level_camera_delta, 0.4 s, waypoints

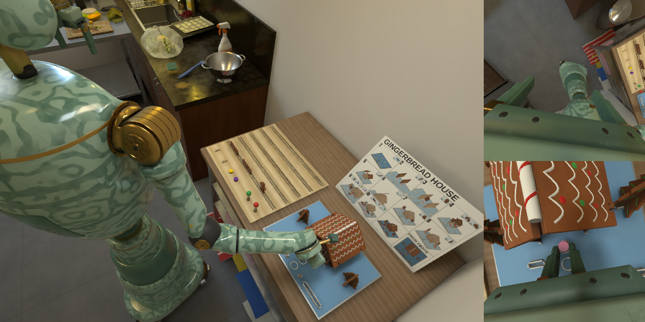R 281 892 313, 36 91 19, 47 0 -88, 19. L -533 422 827, 0 100 0, 96 0 -29, 110. Base. Camera 942, 3 77 64, 100 -3 0

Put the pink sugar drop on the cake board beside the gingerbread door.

R498509500500500500498 L500500500
